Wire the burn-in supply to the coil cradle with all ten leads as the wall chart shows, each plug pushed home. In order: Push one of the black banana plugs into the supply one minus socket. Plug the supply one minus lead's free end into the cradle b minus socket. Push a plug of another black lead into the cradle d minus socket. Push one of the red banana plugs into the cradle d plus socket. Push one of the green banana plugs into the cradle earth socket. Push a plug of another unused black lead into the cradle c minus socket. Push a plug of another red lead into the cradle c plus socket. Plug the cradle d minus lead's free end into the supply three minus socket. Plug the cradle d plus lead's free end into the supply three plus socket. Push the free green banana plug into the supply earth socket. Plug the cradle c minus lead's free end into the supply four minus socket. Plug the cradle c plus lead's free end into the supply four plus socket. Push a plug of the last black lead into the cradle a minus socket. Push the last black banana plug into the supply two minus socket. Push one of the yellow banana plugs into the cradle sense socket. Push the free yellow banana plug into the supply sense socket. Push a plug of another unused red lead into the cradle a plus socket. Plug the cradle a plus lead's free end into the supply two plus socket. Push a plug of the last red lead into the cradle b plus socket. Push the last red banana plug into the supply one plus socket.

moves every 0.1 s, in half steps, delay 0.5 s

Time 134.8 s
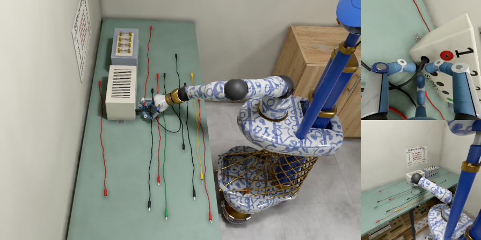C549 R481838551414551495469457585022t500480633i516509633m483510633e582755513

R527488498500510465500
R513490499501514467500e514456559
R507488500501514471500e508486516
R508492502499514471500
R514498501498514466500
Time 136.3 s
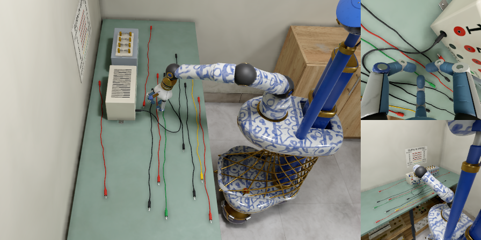C549 R500827552474596505472487595022t500481633i517509633m483510633e588740520

R522494501485526474500
R524492502484528477500
R529490501486530480500
R531490500489534486500e500494507
R533488501493536492500e513480490
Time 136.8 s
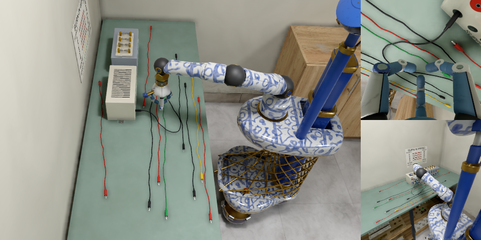C549 R505826552503600499490501599022t500481633i517509633m483510633e579748527

R535488500500538500500
R535490500506536506500
R535492500513534511500
R532492499521530511500
R531492498523528512500
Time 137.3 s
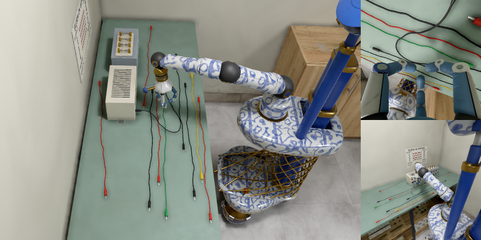C549 R513824552519597484518513598022t500481633i517509633m483510633e575750533

R527496498526526512500
R524496497529524513500
R523498496531522512500e550508432
R523498496532522511500
R521500497533522508500
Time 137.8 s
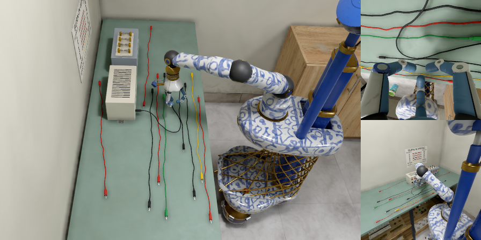C549 R521821552508599486548509587022t500481633i517509633m483510633e586739523

R521500497535520507500
R520500498535520507500
R519500496536520506500
R519502496535520504500
R519504496534518503500
